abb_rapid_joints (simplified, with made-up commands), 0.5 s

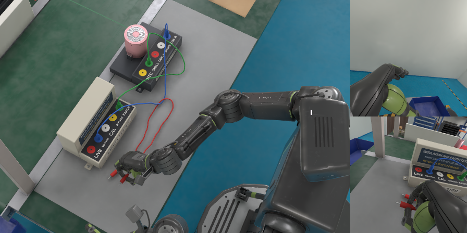R joints 55 -1 -71 83 14 -81 98, 522 141 40, 11 38 -92, 96 -28 0, 1, tips 18 35 106, 19 57 108, 6 44 64, -10 41 57, -22 40 52. L joints -8 109 42 122 55 -95 141, 453 445 464, 86 5 -52, 1 -100 -8, 96, tips 15 12 123, 21 -106 124, 4 -106 125, -13 -107 122, -28 -104 102. Torso joints 349. Base. Camera 216 529 1546, 15 -40 -90, -90 -42 3
T_ROB_R: MoveAbsJ [54.7,-1.2,-71.4,83.2,14.0,-81.0,97.8], v10, fine, tool0;
T_ROB_R: g_MoveTo 0.5;
T_ROB_R: Set_thumb [17.9,34.7,105.7];
T_ROB_R: Set_index [19.0,56.6,107.6];
T_ROB_R: Set_middle [6.3,43.8,63.8];
T_ROB_R: Set_ring [-9.8,40.9,57.1];
T_ROB_R: Set_little [-21.6,40.3,51.7];
T_ROB_L: MoveAbsJ [-8.1,108.6,41.5,122.3,54.9,-94.6,141.3], v10, fine, tool0;
T_ROB_L: g_MoveTo 96.0;
T_ROB_L: Set_thumb [15.0,12.0,123.1];
T_ROB_L: Set_index [21.1,-105.6,124.2];
T_ROB_L: Set_middle [4.0,-106.2,125.3];
T_ROB_L: Set_ring [-12.6,-106.9,121.5];
T_ROB_L: Set_little [-28.2,-104.4,102.2];
Set_torso [349.2];
Set_base [0.0,0.0,0.0];

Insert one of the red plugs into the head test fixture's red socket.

T_ROB_R: MoveAbsJ [57.5,2.1,-70.0,87.9,18.3,-83.0,95.0], v80, fine, tool0;
T_ROB_R: g_MoveTo 0.0;
T_ROB_R: Set_thumb [18.9,47.7,99.7];
T_ROB_R: Set_index [20.8,45.1,101.1];
T_ROB_R: Set_middle [6.3,44.8,63.1];
T_ROB_R: Set_ring [-9.8,42.4,56.1];
T_ROB_R: Set_little [-21.8,42.1,51.1];
T_ROB_L: MoveAbsJ [-8.2,108.6,41.5,122.5,54.8,-94.6,141.5], v10, fine, tool0;
Set_torso [350.5];
